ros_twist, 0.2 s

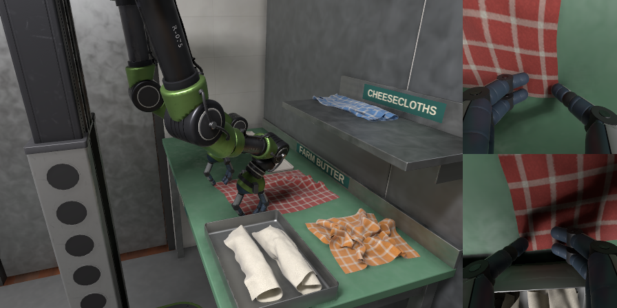R 363 -13 817, 0 0 -100, 100 0 0, 28, tips 0 -23 145, 12 22 147, -12 22 146. L 332 246 817, 0 0 -100, -100 -7 0, 28, tips 0 23 145, 12 -22 146, -12 -22 146. Base. Camera 44 -819 1393, 28 88 -39, 95 -31 -1

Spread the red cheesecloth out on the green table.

right_twist: {linear: {x: 0.000, y: 0.000, z: 0.000}, angular: {x: 0.00, y: 0.00, z: 0.00}}
right_gripper: {position: 0.013}
right_thumb: {thumb_x: 0.000, thumb_y: 0.051, thumb_z: -0.021}
right_index: {index_x: 0.000, index_y: -0.042, index_z: -0.013}
right_middle: {middle_x: 0.000, middle_y: -0.038, middle_z: -0.013}
left_twist: {linear: {x: 0.000, y: 0.000, z: 0.000}, angular: {x: 0.00, y: 0.00, z: 0.00}}
left_gripper: {position: 0.013}
left_thumb: {thumb_x: 0.000, thumb_y: -0.049, thumb_z: -0.020}
left_index: {index_x: 0.000, index_y: 0.039, index_z: -0.013}
left_middle: {middle_x: 0.000, middle_y: 0.039, middle_z: -0.014}
cmd_vel: {linear: {x: 0.000, y: 0.000}, angular: {z: 0.00}}
